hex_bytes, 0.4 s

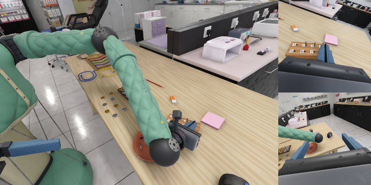R -162 210 103, 93 22 29, 31 -8 -95, 110. L 166 449 388, 63 34 70, 74 0 -67, 4. Camera 511, -6 57 82, 100 10 0

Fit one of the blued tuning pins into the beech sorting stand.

8008008008008008000007BF7FC80C7E27E97FEFFF
